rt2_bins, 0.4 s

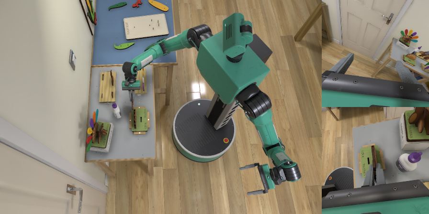R 539 -248 190, 31 55 -77, 87 -50 0, 5. L 319 521 403, 82 -35 -45, -29 -94 19, 110. Base. Camera 776 442 1734, -22 -33 -92, -85 53 1

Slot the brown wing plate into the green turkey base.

0 127 186 94 128 128 128 255 128 129 128 128 128 128 0 128 128 128
